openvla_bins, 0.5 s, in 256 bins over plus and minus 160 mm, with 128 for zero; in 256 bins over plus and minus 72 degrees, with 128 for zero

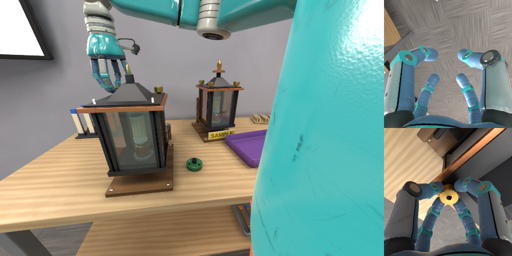R -223 -117 374, 0 91 41, 17 40 -90, 25, tips 0 -18 123, 21 0 123, 0 20 123, -15 0 123. L -344 88 -246, -1 92 40, 60 32 -73, 41, tips 0 27 124, 27 0 123, 0 -28 123, -27 0 123. Base. Head -57 24. Camera 1074, 0 -91 -41

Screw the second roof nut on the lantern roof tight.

128 128 129 128 217 168 7 128 144 119 106 128 116 128 106 116 145 128 115 128 128 128 128 128 128 83 128 128 128 128 128 128 128 128 128 128 128 128 128 128 128 128 128
